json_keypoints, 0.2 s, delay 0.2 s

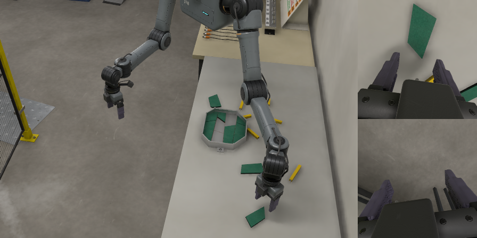R 491 -100 59, 0 0 -100, 0 -100 0, 94. L 310 720 71, 0 0 -100, -1 -100 0, 62. Base. Camera 1133 1262 1301, -45 -60 -66, -80 60 1
{"right": {"points": [491.2, -100.1, 179.5, 491.4, -42.8, 59.6, 491.4, -156.8, 59.3]}, "left": {"points": [309.8, 720.0, 191.5, 309.5, 679.6, 71.3, 310.0, 761.2, 71.6]}, "base": [0.0, 0.0, 0.000]}

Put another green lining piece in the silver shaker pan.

{"right": {"points": [490.8, -100.8, 179.3, 490.8, -43.8, 59.3, 490.8, -157.8, 59.3]}, "left": {"points": [308.9, 719.1, 190.9, 308.9, 678.7, 70.8, 309.3, 760.3, 71.0]}, "base": [0.2, 15.0, -0.040]}
